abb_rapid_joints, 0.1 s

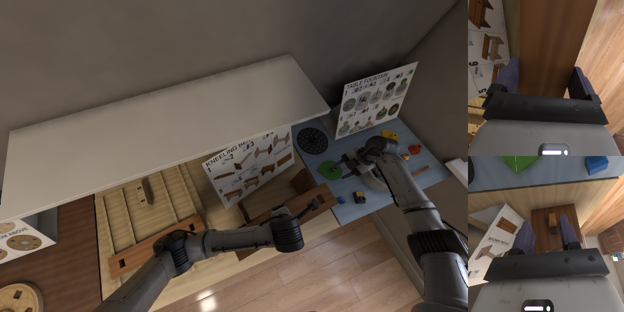R joints 16 48 -17 73 -109 91 65, 439 -477 161, -13 36 -93, -93 -37 -2, 45. L joints 24 -5 -79 105 11 -95 15, 263 -189 227, 25 -29 -92, -92 -37 -13, 84. Torso joints 604. Base. Head -5 66. Camera 219 -5 890, 41 -4 -91, -9 -100 0
T_ROB_R: MoveAbsJ [16.3,47.8,-16.9,73.3,-109.2,91.1,65.2], vmax, fine, tool0;
T_ROB_R: g_MoveTo 44.9;
T_ROB_L: MoveAbsJ [23.9,-4.9,-78.7,105.4,10.6,-94.8,15.2], vmax, fine, tool0;
T_ROB_L: g_MoveTo 83.7;
Set_torso [603.6];
Set_base [0.0,0.0,0.0];
Set_head [-4.9,65.9];

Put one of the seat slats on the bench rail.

T_ROB_R: MoveAbsJ [16.4,47.8,-16.8,73.3,-109.1,91.1,65.3], vmax, fine, tool0;
T_ROB_L: MoveAbsJ [26.4,-10.5,-79.7,96.5,11.8,-93.3,16.5], vmax, fine, tool0;
T_ROB_L: g_MoveTo 74.1;
Set_base [-0.1,0.2,0.0];
